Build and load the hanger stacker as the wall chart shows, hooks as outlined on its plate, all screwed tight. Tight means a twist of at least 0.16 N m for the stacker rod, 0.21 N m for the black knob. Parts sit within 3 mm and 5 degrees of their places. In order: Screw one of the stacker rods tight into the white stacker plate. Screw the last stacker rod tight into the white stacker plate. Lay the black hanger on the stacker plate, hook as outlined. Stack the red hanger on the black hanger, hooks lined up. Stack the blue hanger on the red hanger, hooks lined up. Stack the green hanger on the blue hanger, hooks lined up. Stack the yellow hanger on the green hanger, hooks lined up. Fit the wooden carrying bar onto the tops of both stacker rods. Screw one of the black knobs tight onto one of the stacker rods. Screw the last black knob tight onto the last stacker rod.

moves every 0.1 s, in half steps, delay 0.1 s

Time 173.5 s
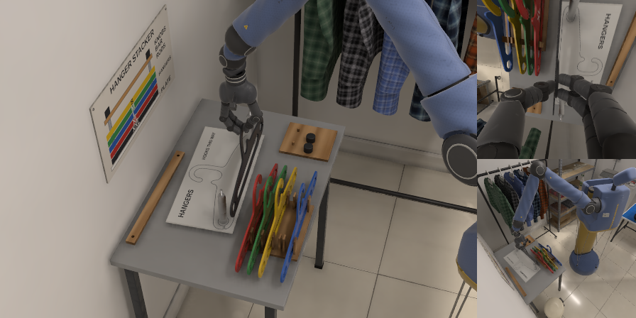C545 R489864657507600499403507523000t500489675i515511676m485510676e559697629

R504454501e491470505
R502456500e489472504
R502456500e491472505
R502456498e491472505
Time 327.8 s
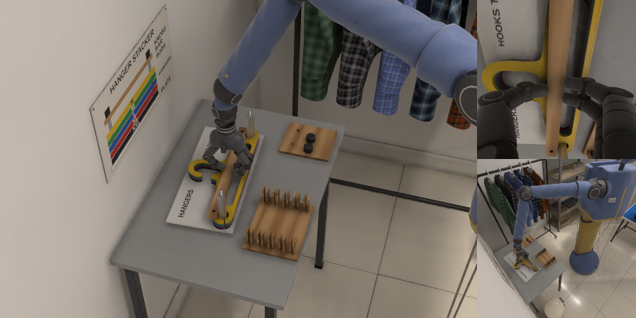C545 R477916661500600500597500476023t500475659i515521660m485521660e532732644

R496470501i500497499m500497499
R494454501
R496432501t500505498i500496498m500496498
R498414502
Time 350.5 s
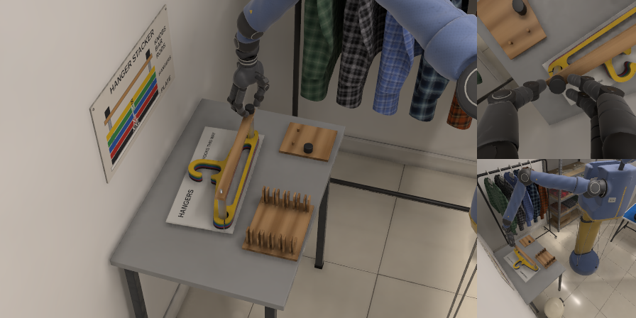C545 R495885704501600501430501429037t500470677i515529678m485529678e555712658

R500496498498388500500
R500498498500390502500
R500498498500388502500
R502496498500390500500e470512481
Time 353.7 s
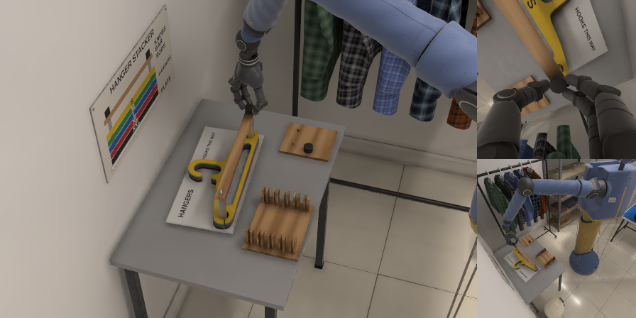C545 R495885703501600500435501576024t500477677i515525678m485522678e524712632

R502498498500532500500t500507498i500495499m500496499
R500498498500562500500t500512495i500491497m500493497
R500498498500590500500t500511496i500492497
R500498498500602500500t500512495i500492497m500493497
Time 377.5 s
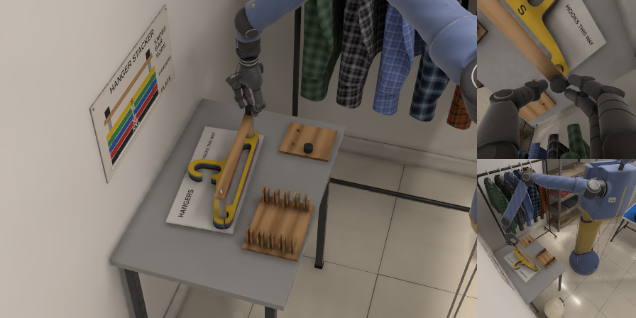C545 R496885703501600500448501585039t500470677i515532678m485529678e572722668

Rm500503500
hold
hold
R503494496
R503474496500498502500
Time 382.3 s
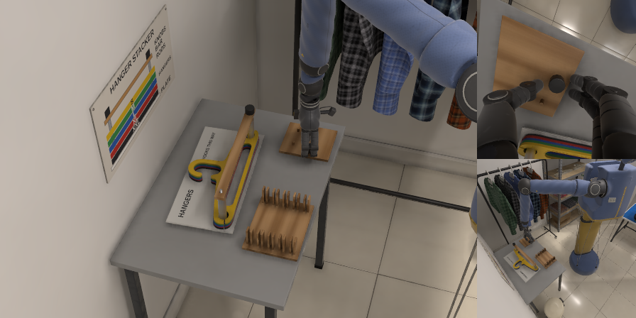C545 R543918690500600500501500400048t500464676i515534678m485535678e546726654

R502498500
hold
hold
R502496500
hold
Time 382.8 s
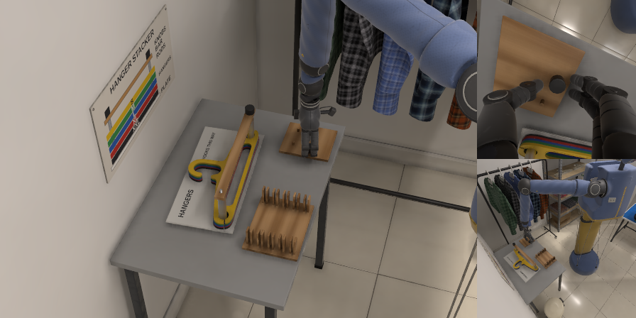C545 R543918690500600500501500400048t500464676i515534678m485535678e545726654

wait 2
Rt500505500i500496500m500495500
hold
Rt500505500i500496500m500495500
Rt500505500i500496500m500495500
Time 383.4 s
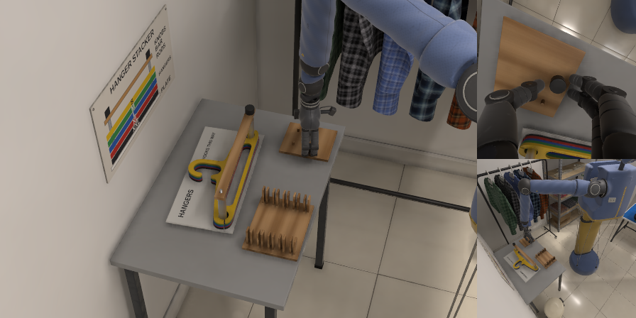C545 R543918690500600500501500400041t500468676i515531678m485532678e545726654

Rt500504500i500496500m500495500
Rt500504500i500496500m500495500
Rt500504500i500496500m500495500
Rt500504500i500496500m500495500
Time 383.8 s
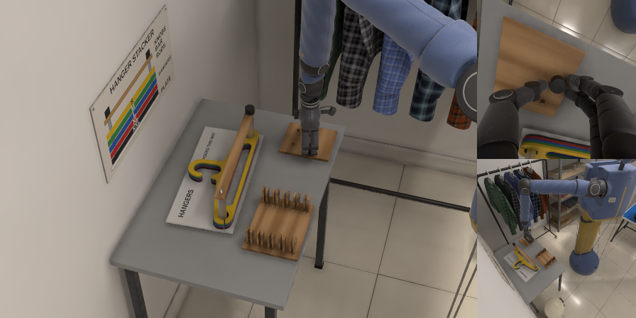C545 R543918690500600500501500400031t500473676i515527678m485526678e545726654

Rt500504500i500496500m500495500
Rt500504500i500496500m500495500
Rt500499500i500496500m500500499
Rt500509496i500494498m500493497
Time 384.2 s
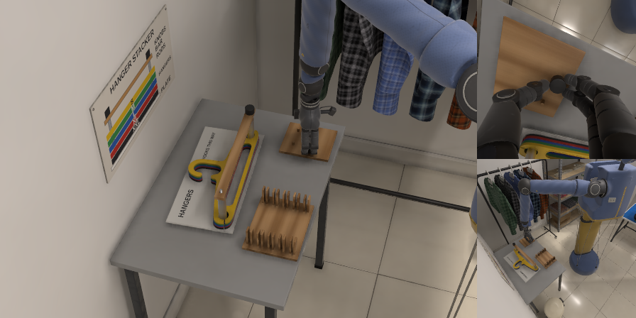C545 R543918690500600500501500400024t500476677i515523678m485522679e545726654

Rt500520492i500487495m500485494
Rt500524490i500484494m500482494
R502490498t500518493i500487495m500485495
R502474498
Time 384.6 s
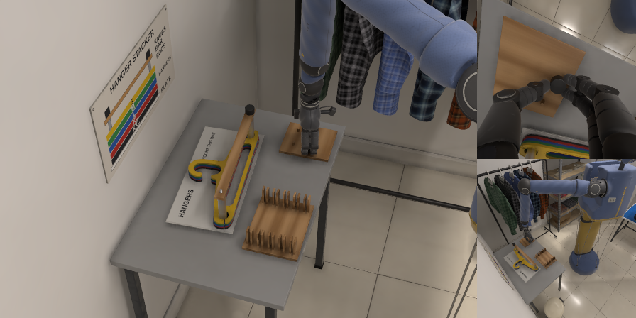C545 R543918690500600500501500400020t500478676i515522677m485521678e545726654

R495456493500492500500
R487440482500476500500
R472442468500454500500
R459456451498432500500t500519492i500486495m500484494
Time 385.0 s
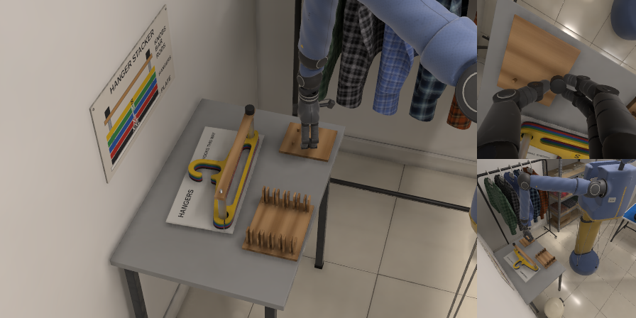C545 R541908688500600501513501401020t500478676i515522677m485521678e549717655

R448470442498418500500t500522491i500484494m500482494
R444474441500414500500t500524489i500482493m500480492
R446472441500414500500t500525488i500480492m500479492
R448470440500414500500
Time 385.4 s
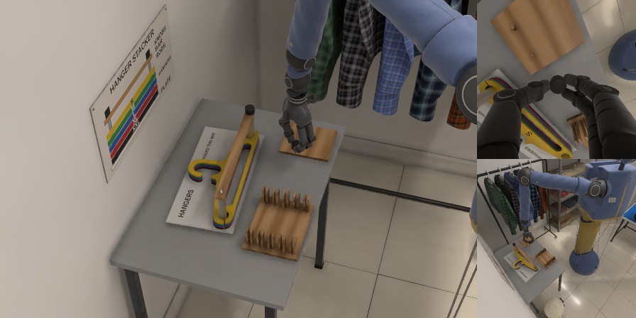C545 R530902676499600501567501426020t500479676i515522677m485520678e548709652

R449466438498412500500t500525489e490484488
R448464440498412500500e492484489
R448464440498412500500
R450466440500412500500
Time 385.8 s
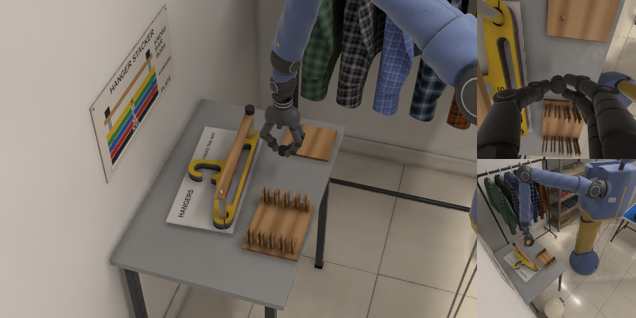C545 R518895663500600500598500482020t500479675i515522677m485521678e546702649

R450464442500414500500
R448464440498412500500
R450464440498414500500
R450464442500414502500
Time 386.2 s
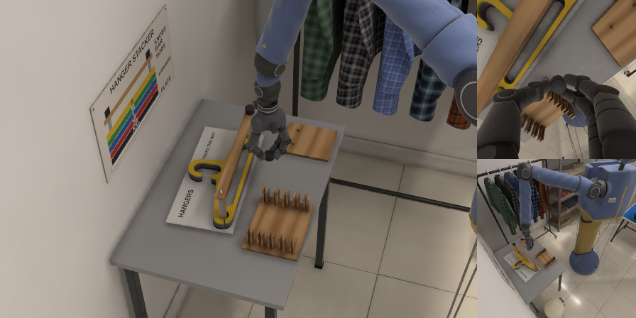C545 R507888650500600500589500545020t500479675i515522677m485521678e543697645

R448464442500412502500
R448466442498412500500e482496483
R448468440498412500500
R448470440498412500500
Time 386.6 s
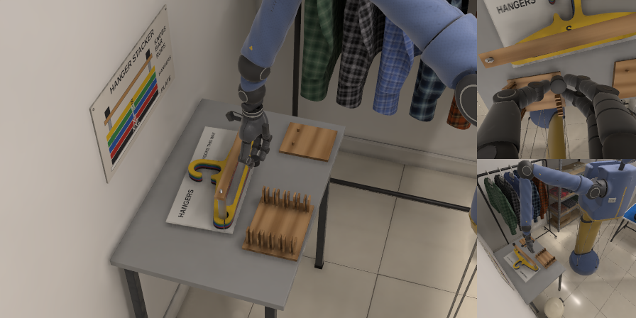C545 R496881638500600500544500590020t500479675i515522677m485521678e540693640

R448470442500412500500
R446472441500412502500
R450474444498418502500
R453478449498422500500
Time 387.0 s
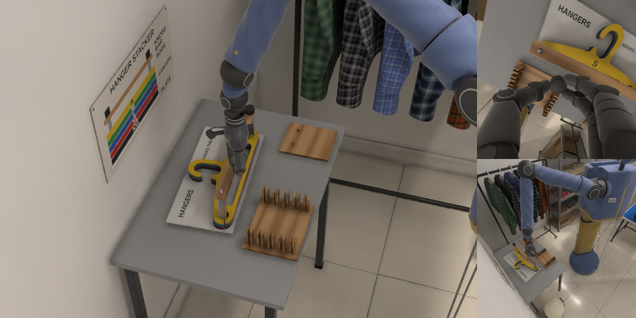C545 R484876625500600500480500598020t500479675i515522677m485521678e535690634

R463492460500438500500
R479512475500462502500
R492518487498482502500
R499510496
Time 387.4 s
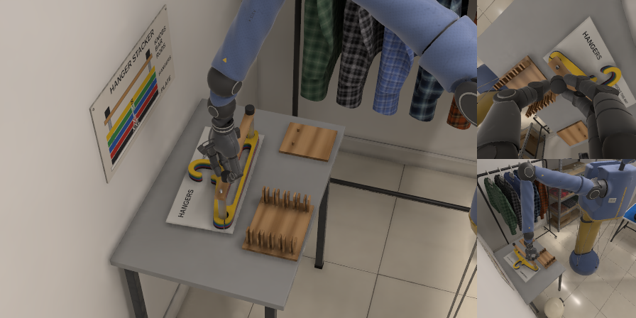C545 R477876617500600500444501583020t500479675i515522677m485521678e530692630

R502500498500498500500
hold
hold
hold
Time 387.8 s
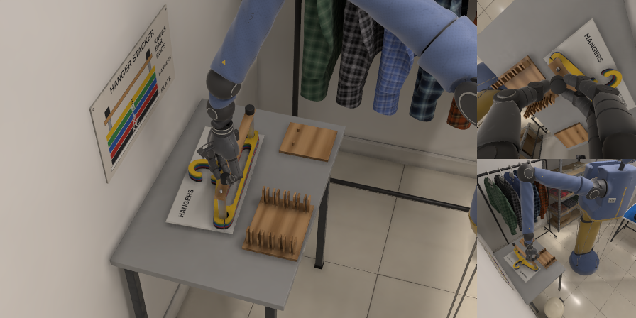C545 R477877617501600499443501582020t500479675i515522677m485521678e529693630

hold
R493508493
R484516486
R484520486
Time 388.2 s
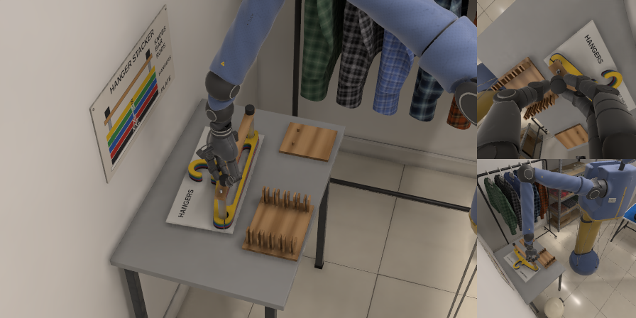C545 R475879615501600499443501582020t500479675i515522677m485521678e529694631

R489516490
R499508494
hold
R502494498
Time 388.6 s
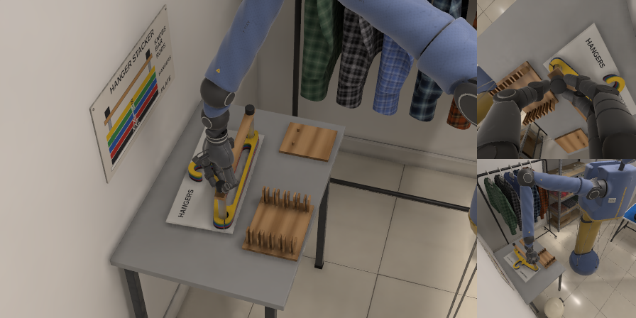C545 R473882614501600499443501582020t500479675i515522677m485521678e528700632

R502496500
hold
R502502500
R502506500
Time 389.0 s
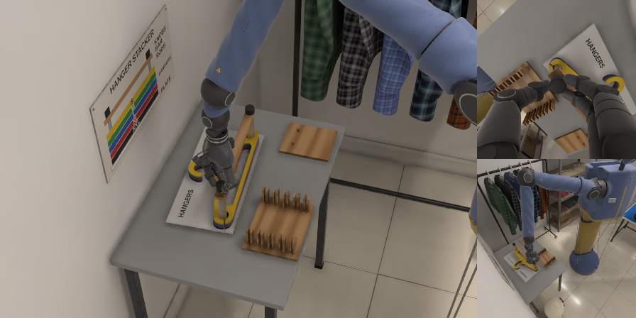C545 R473882614501600499443501582020t500479675i515522677m485521678e528700632

R502508498
R504506499
R504506499
R504508501
